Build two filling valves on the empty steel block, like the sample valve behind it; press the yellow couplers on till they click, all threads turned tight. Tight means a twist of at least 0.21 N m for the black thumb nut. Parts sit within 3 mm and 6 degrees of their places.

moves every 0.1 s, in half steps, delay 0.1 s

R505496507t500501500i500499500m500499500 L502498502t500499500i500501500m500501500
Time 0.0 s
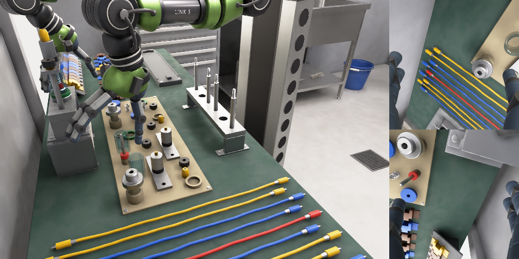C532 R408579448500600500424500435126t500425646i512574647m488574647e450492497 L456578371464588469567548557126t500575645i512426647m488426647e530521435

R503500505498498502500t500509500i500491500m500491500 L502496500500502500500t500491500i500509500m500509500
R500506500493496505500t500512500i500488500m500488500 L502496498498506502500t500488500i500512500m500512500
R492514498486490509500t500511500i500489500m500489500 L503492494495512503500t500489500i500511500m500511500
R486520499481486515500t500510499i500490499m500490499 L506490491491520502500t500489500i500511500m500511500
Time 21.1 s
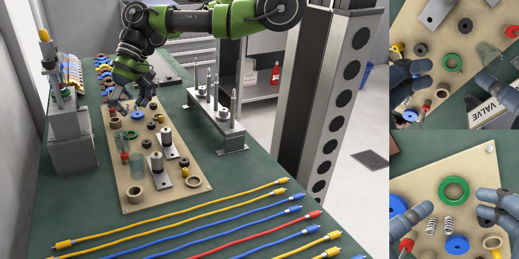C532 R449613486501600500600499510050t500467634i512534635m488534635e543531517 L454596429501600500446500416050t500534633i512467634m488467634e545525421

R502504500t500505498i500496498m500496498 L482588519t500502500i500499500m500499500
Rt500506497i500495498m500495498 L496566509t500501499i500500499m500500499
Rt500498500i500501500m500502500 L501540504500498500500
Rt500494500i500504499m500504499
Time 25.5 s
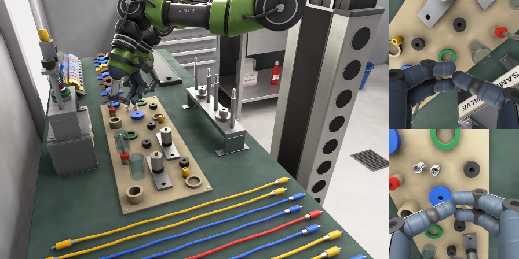C532 R456599467500600500596500528000t500494630i512506631m488506631e544530520 L454588425500600500451500413000t500506630i512494631m488495631e547525420

Rt500505497i500497498m500497498 Lt500495497i500503498m500503498
R502498502t500504498 L502502500t500496498
R497496514500502500500t500495501i500505501m500505501 L496516507500506500500t500505501i500495501m500495501
R490496531500506500500t500480503i500519503m500519503 L491536515500512500500t500520503i500482503m500481502
R481514555500514500500t500471503i500523503m500523503 L486562522500524500500t500527503i500473503m500477502
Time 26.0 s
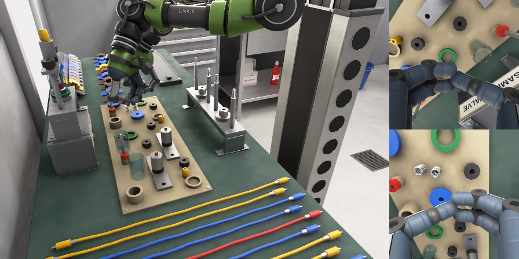C532 R456599469500600500596500528000t500494629i512507630m488507630e544530520 L453590426500600500449500414000t500507629i512493630m488493631e546525420

R473536576500520500500t500475502i500524502m500523502 L483582525500534500500t500524502i500477502m500476502
R472560580500522500500i500515500 L483594525500540500500
R474568572502522500500 L486594522502540502500m500492500
R482564549502518500500 L493582515502532502500
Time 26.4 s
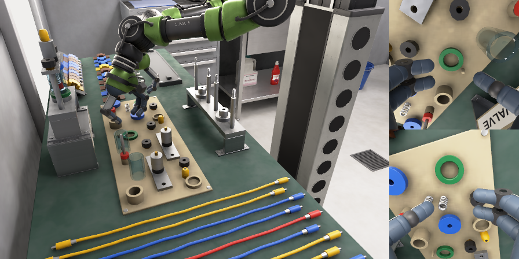C532 R450608483500600500599500515050t500466632i512532633m488532633e544531518 L450607431501600500430500428049t500533632i512467633m488468633e541523422

R490552529 L496562509502522502500t500501500
R498530512 L501536504
R501512504500502502500
hold
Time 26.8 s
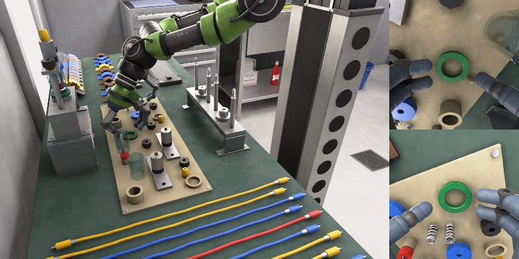C532 R448615487500600500600500510051t500465631i512533633m488533633e542531517 L449615432500600500424500435050t500534631i512467633m488467633e538521423

hold
hold
R502510498 L500508498
R504518499t500504498i500496498m500497498 L501518496t500496498i500504498m500504498
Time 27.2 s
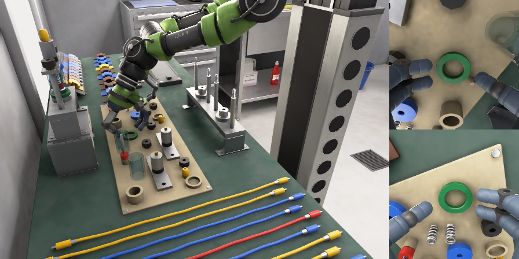C532 R448615487500600500600500509051t500465631i512533633m488533633e543531517 L449615432500600500424500435050t500534631i512467633m488467633e538521423

R504516499t500505498i500495498m500496498 L502516498i500505498m500505498
R502506498502500500500m500496498 Lt500496498
Rt500504499i500495499m500497499 Lt500496499i500504499m500505499
Rt500505500i500495500m500495500 Lt500495500i500506500m500505500
